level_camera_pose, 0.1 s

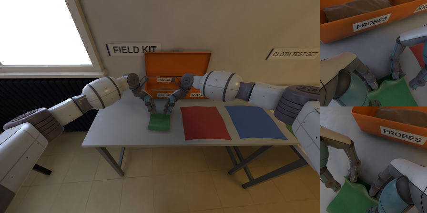R 49 577 519, -38 63 -68, -22 66 72, 27, tips 21 34 153, 30 81 155, 5 81 155. L -51 578 525, 37 62 -69, -22 -67 -71, 27, tips 21 -35 153, 30 -81 155, 6 -82 154. Base. Head 0 45. Camera 1448, 0 71 71, 100 0 0
R512644380462563432478566572027t500500500i500500500m500500500 L487645381537562431478433429027t500500500i500500500m500500500 B500500500 E500500

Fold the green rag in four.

R513643383463563432479566572028i500501500m500501500 L487643384536562431478433429028t500501500
